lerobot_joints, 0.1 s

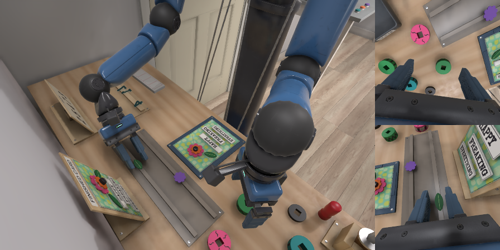R joints -10 20 64 46 -74 96, 557 25 42, 7 72 -69, 100 -10 0, 33. L joints 13 11 103 0 -113 123, 481 310 119, 1 0 -100, -69 -73 0, 94. Torso joints 715. Camera 709 342 556, -50 -44 -74, -68 73 3
{"right_j1.pos": -9.9, "right_j2.pos": 19.7, "right_j3.pos": 63.6, "right_j4.pos": 46.3, "right_j5.pos": -74.1, "right_j6.pos": 96.0, "right_grip.pos": 35, "left_j1.pos": 13.3, "left_j2.pos": 10.8, "left_j3.pos": 102.6, "left_j4.pos": 0.1, "left_j5.pos": -113.0, "left_j6.pos": 123.4, "left_grip.pos": 100, "t1.pos": 715.5}

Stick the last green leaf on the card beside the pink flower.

{"right_j1.pos": -9.9, "right_j2.pos": 20.0, "right_j3.pos": 61.3, "right_j4.pos": 46.6, "right_j5.pos": -72.7, "right_j6.pos": 94.6, "right_grip.pos": 35, "left_j1.pos": 13.3, "left_j2.pos": 10.8, "left_j3.pos": 102.6, "left_j4.pos": 0.1, "left_j5.pos": -113.0, "left_j6.pos": 123.4, "left_grip.pos": 100, "t1.pos": 715.5}
